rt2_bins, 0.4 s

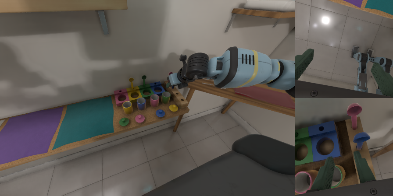R 587 -306 98, 58 -1 -82, -2 -100 -1, 38. L 353 352 240, 0 0 -100, 0 -100 0, 110. Base. Head -20 46. Camera 225 -28 441, 65 -24 -72, -35 -94 0

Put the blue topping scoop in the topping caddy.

0 148 103 109 128 128 128 167 128 128 128 128 128 128 0 128 128 128 128 128
